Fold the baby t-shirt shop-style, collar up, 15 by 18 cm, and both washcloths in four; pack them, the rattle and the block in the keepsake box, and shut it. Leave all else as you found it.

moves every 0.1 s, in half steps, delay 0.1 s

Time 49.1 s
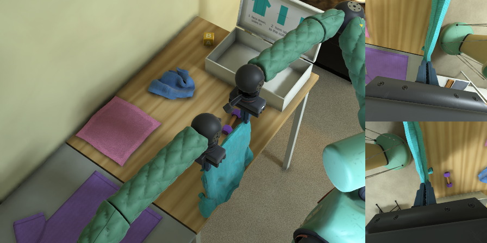C555 R539843495500600500420500560003e634804575 L506842450500600500580500440003e430796351

R464546527 L464546527
R464548527 L463546529
R464546527 L464546527
R464546527 L464548527
R464548527 L465548525
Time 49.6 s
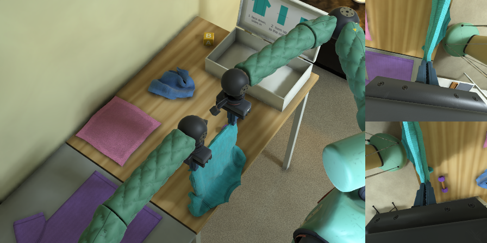C555 R529856503500600500420500560003e631812575 L495855458500600500580500440003e429804352

R465546525e484524498 L465546525e500524506
R465548525e480524496 L465548525
R465546525e479524498 L466546526e497528514
R466548526 L466546526e499534514
R466550526 L465552525
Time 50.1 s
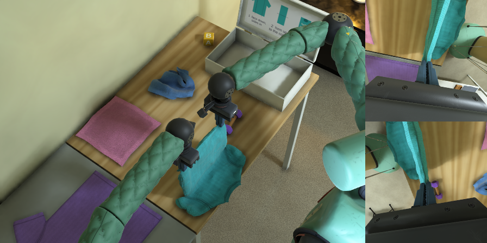C555 R520869510500600500420500560003e627818574 L486869465500600500580500440003e429811353

R464544527 L464546527
R466548526 L467550524
R467550524 L466548526
R467550524 L466548526
R467548524 L467548524
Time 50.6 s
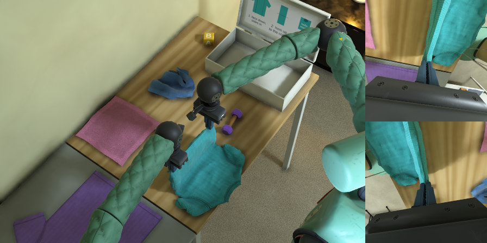C555 R510883517500600500420500560003e623824573 L476883473500600500580500440003e429817356

R466548526 L467548524e503524520
R466548526 L467550524
R467550524 L466550526
R467552524 L467552524
R467550524e468524490 L467550524
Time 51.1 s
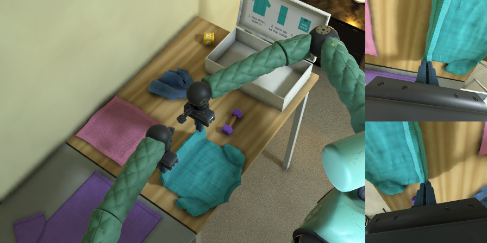C555 R501897524500600500420500560003e617831571 L467897479500600500580500440003e430824360

R470548523e468522490 L470548523
R473546520e472526489 L473546520
R478538517e472524489 L476538517
R485526511 L484526513
R491514507 L492516505
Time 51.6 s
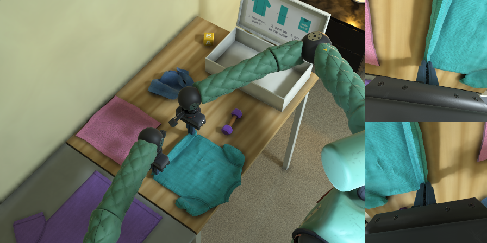C555 R493910530500600500420500560003e612835569 L459910485500600500580500440003e431829364

R497504503 L497504501
R500500500
hold
hold
L500498500
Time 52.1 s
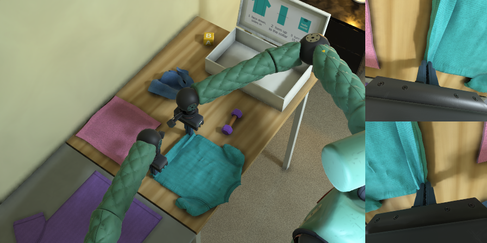C555 R492911531500600500420500560003e612835569 L459910486500600500580500440003e431830365

hold
hold
R502496501
hold
hold
hold
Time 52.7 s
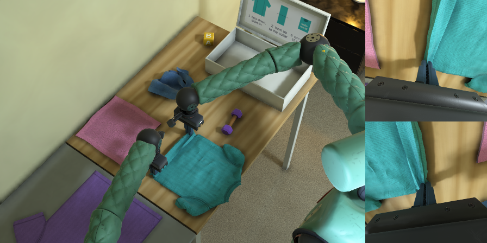C555 R492911531500600500420500560003e612835569 L459911486500600500580500440003e431830365

R497500501 L497500501
R494504504 L494502504
R488508508 L488506508
R485508511 L485508511
R486506509 L486508509
R489504506500500500511 L488504508500500500511
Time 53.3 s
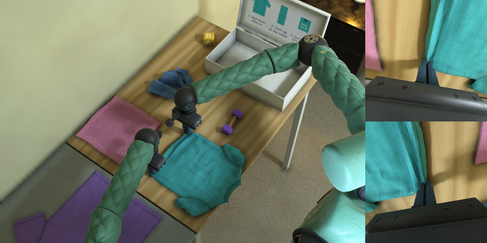C555 R490913533500600500420500560003e609837568 L456913488500600500580500440003e431831366

R491500507 L491500507
R490498509500500500521 L488498508500500500515e504502519
R491498507 L491498507e503498520
R491498507502500501510 L491496507502500501510e504504519
R491496507 L492498505
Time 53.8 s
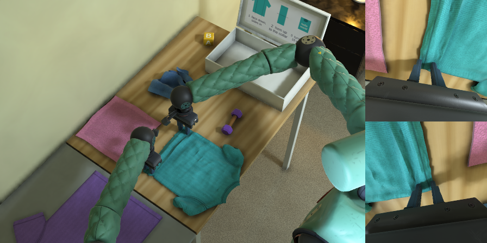C555 R487914535500600500420500560033e607837568 L453913490501600500580500440033e432830368

R492496505500500500510 L492498505500500500510
R492498505 L492498505
R492498505 L493496506
hold
hold
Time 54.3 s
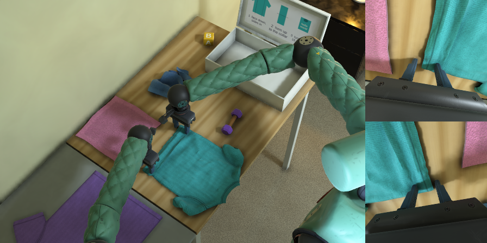C555 R484914537500600500420500560044e605837567 L451913492501600500580500440044e432830369

L499498497
hold
L501498498
R501496498 L503496499
R500488500 L500488500
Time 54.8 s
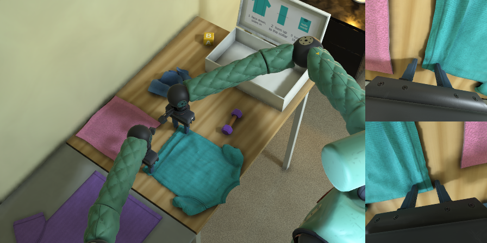C555 R484914537500600500420500560044e605837567 L450913492501600500580500440044e432831369

R497474501 L500474500
R497456501500504500500 L497458501499496502500
R501444498500508500500 L497446501500492500500
R509448488500518500500e493480502 L498454499500482500500
R520460476500528500500 L500470496500472500497
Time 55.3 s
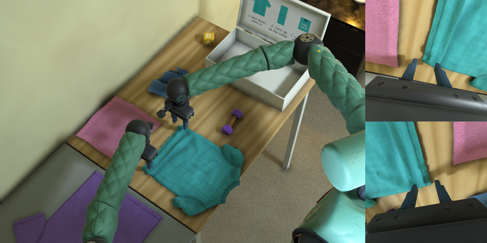C555 R484904537500600500424500565044e606832568 L449904492500600500584500445044e431827368

R533470459500534500500 L498482495500466500500e501496509
R544476446500536500497 L496486494500464500500
R551478436500534500500 L496486494500466500500
R553480430500532500500 L498490493500466500500
R554482427500532500500 L497490492500468500500
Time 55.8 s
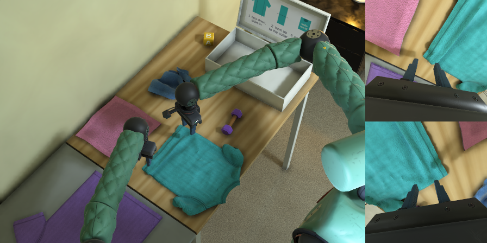C555 R495898523500600501448499585041e612832570 L448901491500600500596500474041e431825367

R554486427500530500500e508506501 L497492492500470500497
R551488425498530499500 L497492492500468500500
R549488425498532499500 L497494492500468500500
R544490425498534499500 L497496492500466500500
R538492429500536500500 L498496495500464500497e502504507
